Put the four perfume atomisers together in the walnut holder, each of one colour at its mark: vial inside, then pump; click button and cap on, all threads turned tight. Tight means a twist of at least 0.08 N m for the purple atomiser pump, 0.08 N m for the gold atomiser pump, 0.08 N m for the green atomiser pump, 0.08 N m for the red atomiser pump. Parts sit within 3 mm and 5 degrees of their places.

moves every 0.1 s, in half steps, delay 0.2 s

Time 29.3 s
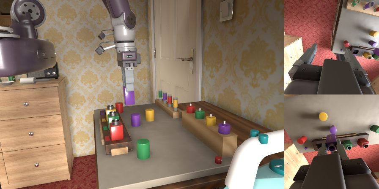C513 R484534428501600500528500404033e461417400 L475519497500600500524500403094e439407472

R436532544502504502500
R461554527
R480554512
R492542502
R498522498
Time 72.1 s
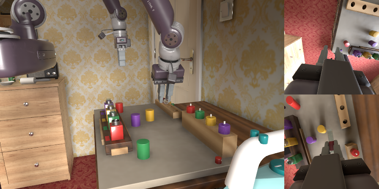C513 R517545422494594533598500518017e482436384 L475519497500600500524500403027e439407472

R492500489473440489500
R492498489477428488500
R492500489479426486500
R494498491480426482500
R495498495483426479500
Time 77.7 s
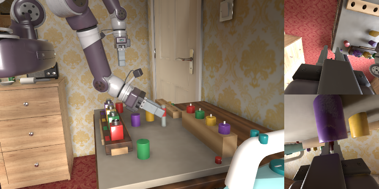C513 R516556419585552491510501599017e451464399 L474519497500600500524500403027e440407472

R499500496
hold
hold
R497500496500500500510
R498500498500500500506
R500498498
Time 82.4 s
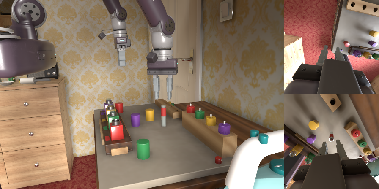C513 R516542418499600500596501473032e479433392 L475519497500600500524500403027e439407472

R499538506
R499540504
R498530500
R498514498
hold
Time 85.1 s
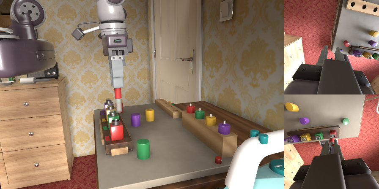C513 R481525385501600500528500404017e456404371 L474519497500600500524500403027e440407472

hold
hold
hold
hold
R500508498
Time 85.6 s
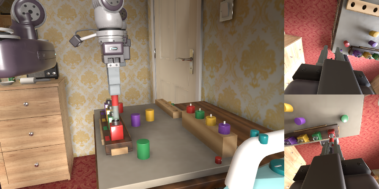C513 R479529384500600500525500403017e458406372 L475519497500600500524500403027e440407472

R500516500
R498522500
R498528498
R498542498
R498554498
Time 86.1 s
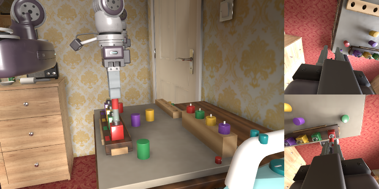C513 R479532384500600500525500403017e461408374 L475519497500600500524500403027e440407472

R500552500
R500544498
R497532496e511532504 Le500498500
R498522498e502522500 Le502498500
Re502512500
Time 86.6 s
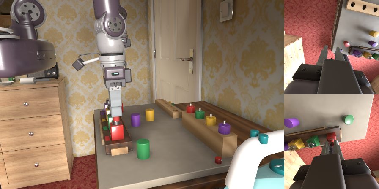C513 R479546384500600500525500403017e469421378 L475519497500600500524500403027e440407472

R498502498
hold
hold
R498502498502500500515 L500498498
hold
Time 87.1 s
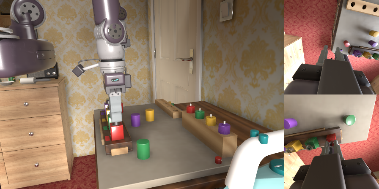C513 R479548384500600500525500403017e469422378 L474519497500600500524500403027e440406472

Re495504495 Le500498500
hold
R500492498
R504466499
R512440499500500500510e471456480
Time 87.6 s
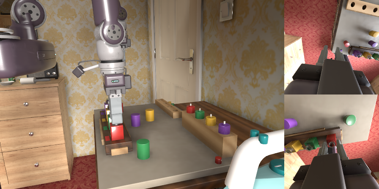C513 R479548384500600500525500403032e468422378 L475519497500600500524500403027e440406472

R545448499e491470477
R582470499e523496485
R602488499e543516491
R608496500e545526492
R608498500e546532494
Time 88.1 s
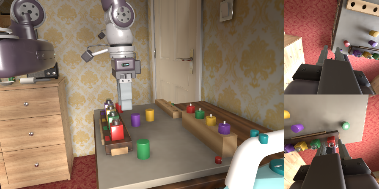C513 R489538384500600501525501403042e467416373 L474519497500600500524500403027e440406472

R606496500
R604496500
R604496500
R606498500
R604500500
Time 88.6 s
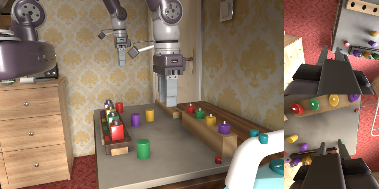C513 R521538385499600501525501403042e482427371 L475519497500600500524500403027e439407472

R592500501
R574504501
R545516499
R516526499
R502518500
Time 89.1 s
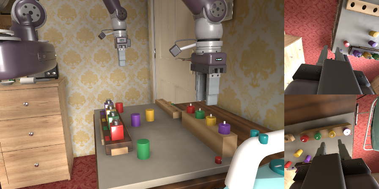C513 R544538385499600501525501403042e491438371 L475519497500600500524500403027e439406472

R498506500
hold
hold
hold
hold
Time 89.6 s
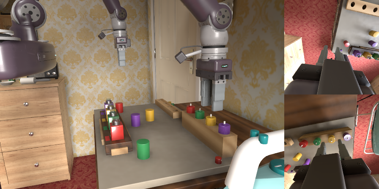C513 R546542385500600501525501403042e493442371 L475519497500600500524500403027e439406472

R500524498
R500550500
R498554500
R498540498
R498520498
hold
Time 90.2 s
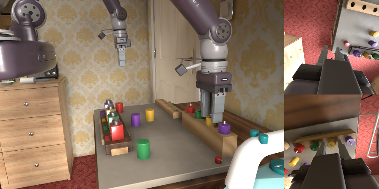C513 R546552386500600500525500403042e495450371 L475519497500600500524500403027e439407472

hold
R498498498500500500460
R500498498500500500460
R500498498500500500463
hold
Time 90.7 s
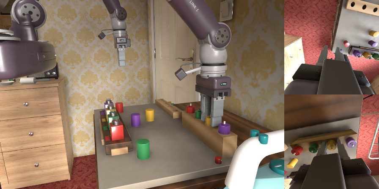C513 R546553386500600500525500403027e495451371 L475519497500600500524500403027e439406472

hold
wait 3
R498468500
R498436498
R498418498
R492416502
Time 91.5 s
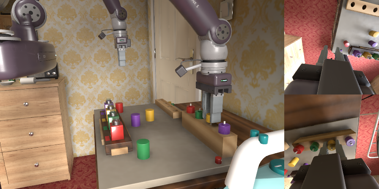C513 R546549386500600501525500403027e494449371 L475519497500600500524500403027e439407472

R470430512
R444448524
R422468537
R407482544
R401490545
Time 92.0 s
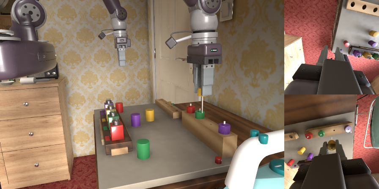C513 R536531390501600500525500403027e485429373 L475519497500600500524500403027e440407472

R401492545
R401492545
R401492545
R401492545
R401492545
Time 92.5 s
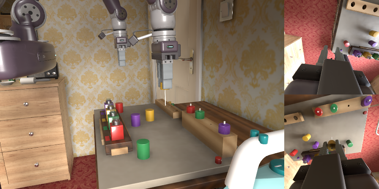C513 R513529402501600500525500403027e474420379 L475519497500600500524500403027e440407472

R399492546
R401492545
R401490545
R403490543
R412492539
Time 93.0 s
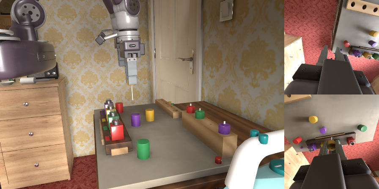C513 R487527414501600500525500403027e459413386 L475519497500600500524500403027e440407472

R427496532
R455510518
R479522507
R494518501
hold
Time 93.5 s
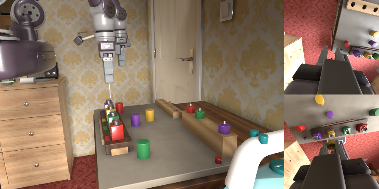C513 R470528422500600500525500403027e449412392 L475519497500600500524500403027e440407472

hold
R497498496
hold
hold
R500514498
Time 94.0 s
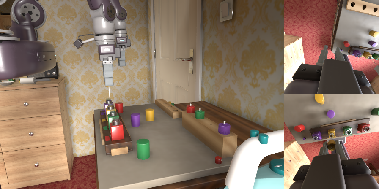C513 R470529422500600500525500403027e449413392 L475519497500600500524500403027e440407472

R500532498
R499546496
R499552496
R500548498
R500538498
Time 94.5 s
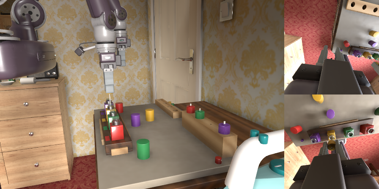C513 R470539422500600500525500403027e452419396 L475519497500600500524500403027e440407472

R498522498
hold
hold
hold
R499508496
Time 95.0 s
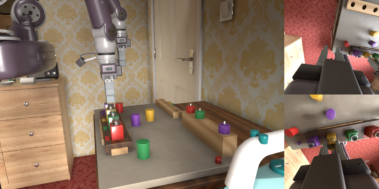C513 R470544422500600500525500403027e454423399 L475519497500600500524500403027e440407472

R499520496
R500522498
R498516498
R497510496
hold
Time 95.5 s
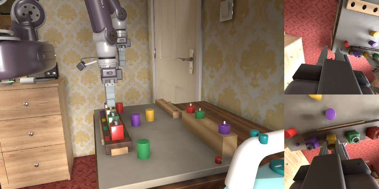C513 R470548422500600500525500403027e455426400 L475519497500600500524500403027e440407472

hold
hold
R500502498500550500500
R500502498500598500500
R500502498500616500500
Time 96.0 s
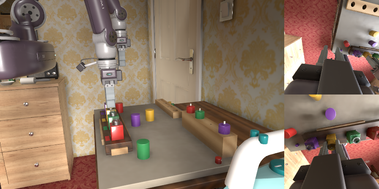C513 R470548422500600500521500402027e455426400 L475519497500600500524500403027e440407472

R500502498500618500500
R500502498502618500500
R498502498502618500500
R498502498500620500500
R500502498500620500500
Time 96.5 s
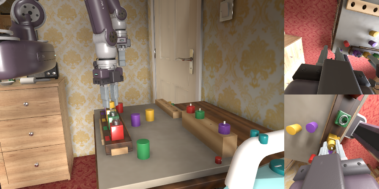C513 R470548422500600500424500435027e455427401 L475519497500600500524500403027e440407472

R500502498502618500500
R500502498502610500500
R500502498500570500500
R500502498500526500511
hold
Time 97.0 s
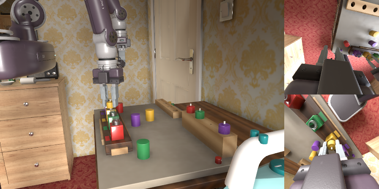C513 R470548422500600500406500534027e455427401 L475519497500600500524500403027e440407472

hold
hold
R497498496500492500500
R498498498500450500500
R498498498500406500500
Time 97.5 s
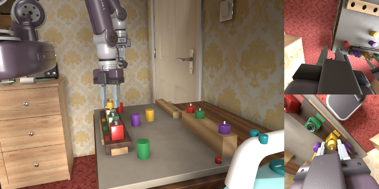C513 R470549422500600500407500536038e455427401 L475519497500600500524500403027e440407472

R500498498500386500500
R500498498500380500500
R500498498502380500500
R497498496502380500500
R497498496500380500500
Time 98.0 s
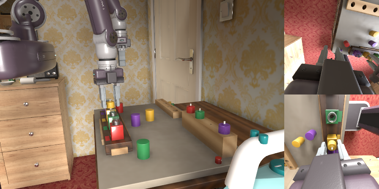C513 R470549422500600499415500448038e455427401 L475519497500600500524500403027e440407472

R500498498500380500500
R500498498500380500500
R500500498500380500500
R498500498500380500500
R498498498500380500500
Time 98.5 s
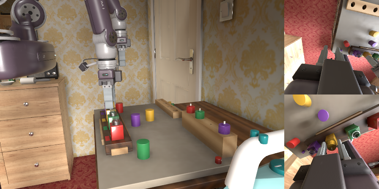C513 R470549422500600500510500400038e455427401 L475519497500600500524500403027e440407472

R500498498500380500500
R500498498500380500500
R500498498500380500500
R498498498500380498500
R497498496500380498500
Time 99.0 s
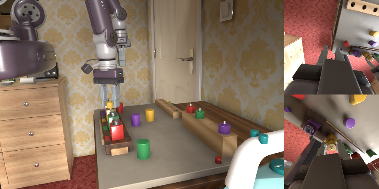C513 R470549422500600500594500466038e455427401 L475519497500600500524500403027e440407472

R497498496500380500500
R500498498500380500500
R500498498500380500500
R500498498500380500500
R500500498500380500500
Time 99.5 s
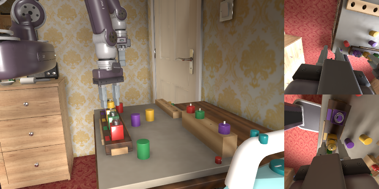C513 R470548422500600500563500577038e455426401 L475519497500600500524500403027e440407472

R500500498500380500500
R497498496500380500500
R497498496500380500500
R500498498502388500500
R500498498502430500500
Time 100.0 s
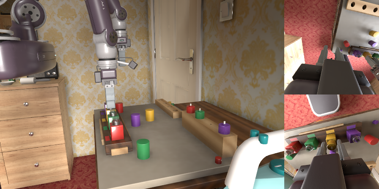C513 R470548422500600499457501591038e455426401 L475519497500600500524500403027e440407472

R500498498500476500462
hold
hold
hold
hold
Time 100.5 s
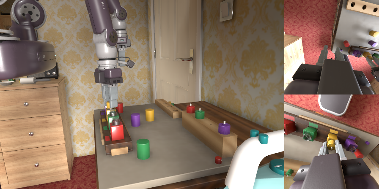C513 R470548422500600499432500573027e455426401 L475519497500600500524500403027e440407472

hold
R497500496500550500500
R497500496500600500500
R498500498500618500500
R500500498500618500500
R500500498500620500500
R500500498502620500500
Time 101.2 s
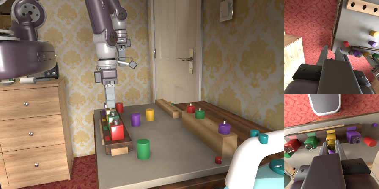C513 R470548422500600500484500599027e455426401 L475519497500600500524500403027e440407472

R500500498502620500500
R500500498500620500500
R500500498500620500500
R500500498500620498500
R500500498500620498500
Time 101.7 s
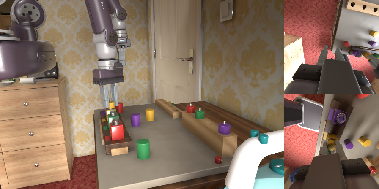C513 R470549422499600500588501548027e456426401 L475519497500600500524500403027e440407472

R500500498500620500500
R500500498500620500500
R500498498500620498500
R500498498500618498500
R500500498502620500500
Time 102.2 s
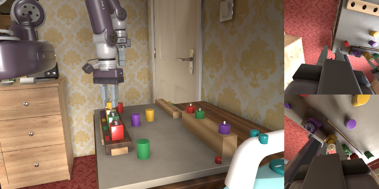C513 R470549422499600500581500442027e456426401 L475519497500600500524500403027e440407472

R500500498502620500500
R500500498500620500500
R500498498500620500500
R500498498500620498500
R500500498500620498500
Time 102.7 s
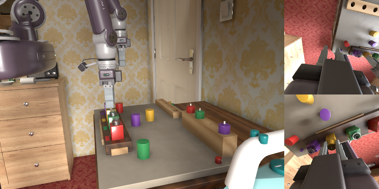C513 R470549422500600500494500400027e456426401 L475519497500600500524500403027e440407472

R499500496500620500500
R499500496502620500500
R499500496500620500500
R500500498500620500500
R498500498500612500500
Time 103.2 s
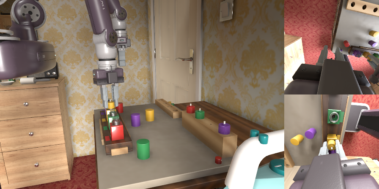C513 R470549422500600500404500473027e456427401 L475519497500600500524500403027e440407472

R498498498500570500500
R497498496500526500511
hold
R500498498
hold
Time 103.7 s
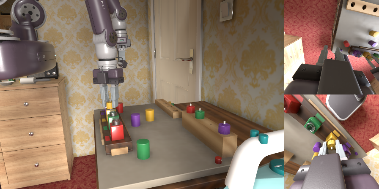C513 R470549422500600500407500537038e456426401 L475519497500600500524500403027e440407472

R500500498500490500500
R500500498500450500500
R500498498500406500500
R498498498500384500500
R498498498500380500500
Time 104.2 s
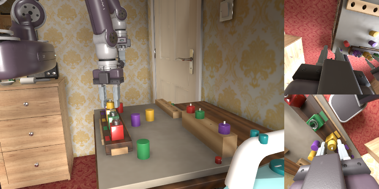C513 R470549422500600500401500512038e456427401 L475519497500600500524500403027e440407472

R500498498500380500500
R500498498500380500500
R499500496500380500500
R497500496500380500500
R498498498500380500500
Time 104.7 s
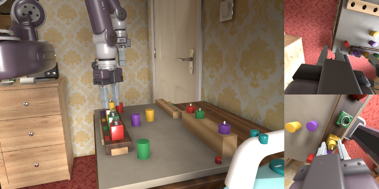C513 R470549422500600499446500416038e456427402 L475519497500600500524500403027e440407472

R498498498500380500500
R500498498500380500500
R499498496500380500500
R499498496500380500500
R500500498500380500500
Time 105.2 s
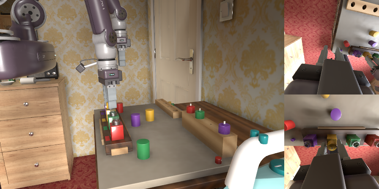C513 R470549422500600500561500421038e456426402 L475519497500600500524500403027e440407472

R498500498500380500500
R498498498500380500500
R498498498500380500500
R500498498500380498500
R499498496500380498500
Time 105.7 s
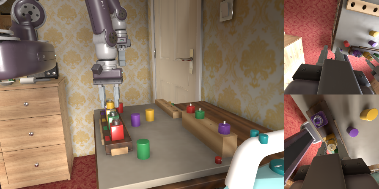C513 R470549422499600500598500521038e456426402 L475519497500600500524500403027e440407472

R499498496500380500500
R498498498500380500500
R498500498500380500500
R500500498500380500500
R500498498500380500500
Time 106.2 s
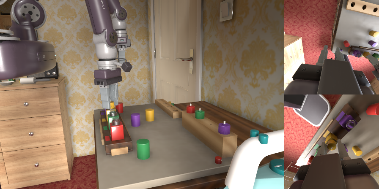C513 R470549422500600500534500594038e456426402 L475519497500600500524500403027e440407472

R500498498502380500500
R497498496502388500500
R497498496500430500500
R500498498500474500462
hold
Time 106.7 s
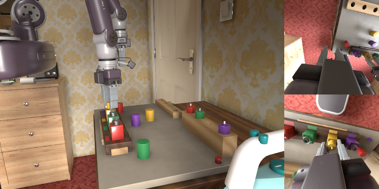C513 R470549422500600500435500576038e456426402 L475519497500600500524500403027e440407472

hold
hold
hold
hold
R498500498500550498500
R498500498500600498500
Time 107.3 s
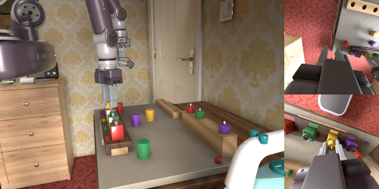C513 R470549422499600500431500573027e456426402 L475519497500600500524500403027e440407472

R500500498502620500500
R500500498502620500500
R500500498500620500500
R500500498500620500500
R500500498500620500500
